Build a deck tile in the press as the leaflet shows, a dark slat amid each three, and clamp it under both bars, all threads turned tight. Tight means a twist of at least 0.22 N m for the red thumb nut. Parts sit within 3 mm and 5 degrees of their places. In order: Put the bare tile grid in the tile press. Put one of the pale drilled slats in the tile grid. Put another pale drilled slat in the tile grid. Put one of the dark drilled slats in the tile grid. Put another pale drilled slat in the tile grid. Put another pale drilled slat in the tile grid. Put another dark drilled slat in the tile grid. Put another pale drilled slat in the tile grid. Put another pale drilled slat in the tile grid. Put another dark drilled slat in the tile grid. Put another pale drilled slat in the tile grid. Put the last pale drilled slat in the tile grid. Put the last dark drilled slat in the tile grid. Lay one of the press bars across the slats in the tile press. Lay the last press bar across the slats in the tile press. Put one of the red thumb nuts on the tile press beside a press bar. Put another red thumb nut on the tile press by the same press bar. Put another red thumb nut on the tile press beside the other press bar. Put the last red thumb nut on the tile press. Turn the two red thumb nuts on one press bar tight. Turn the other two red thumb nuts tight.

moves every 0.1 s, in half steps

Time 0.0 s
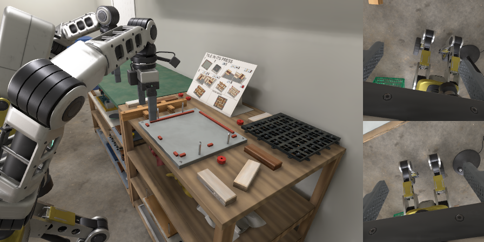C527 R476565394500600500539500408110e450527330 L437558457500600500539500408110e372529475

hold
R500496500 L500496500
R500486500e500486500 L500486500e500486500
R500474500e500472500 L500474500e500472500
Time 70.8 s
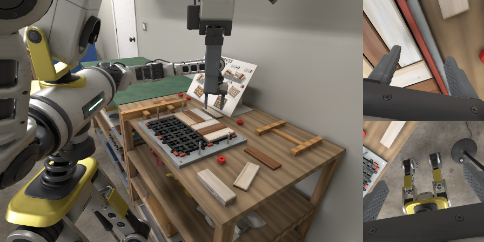C527 R514526348500600500490500401110e460489303 L543606494499600499600501498064e472561498

L532506595502430499500
L529516587502436499500
L520528565502452499500
L512534540502470499500
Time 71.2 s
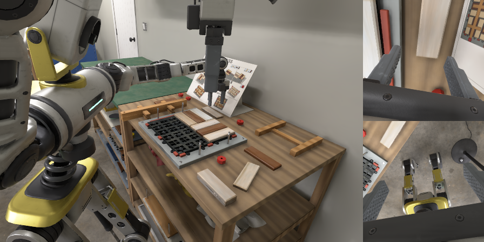C527 R514526348500600500490500401110e460489303 L548609512499600499590501543064e479562494

L508524519
L504508505502498499500
hold
hold
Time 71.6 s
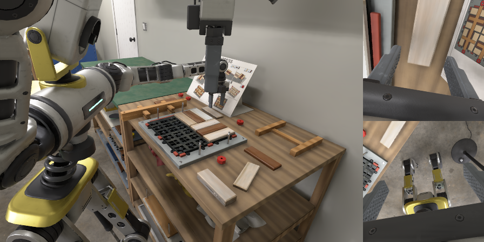C527 R514526348500600500490500401110e460489303 L549612515499600500587501549064e481562492

L500526500501500497496
L502550499
L502554499500498500500
L501542497
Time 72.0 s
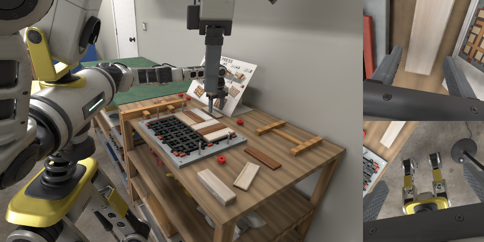C527 R514526348500600500490500401110e460489303 L549620515500600500587500549060e480565492

L499524498
hold
hold
L500498500499500498476
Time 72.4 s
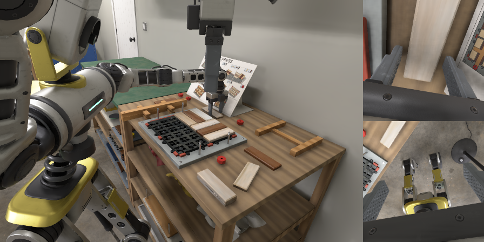C527 R514526348500600500490500401110e460489303 L549623514500600500587500549060e480567492

hold
L501500502500500500500
hold
hold
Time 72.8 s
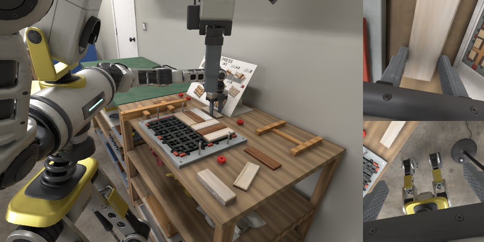C527 R514526348500600500490500401110e460489303 L549623514501600500587499549045e480567492

hold
L497472499500504500500
L495442497500510500500
L483426493500532500500
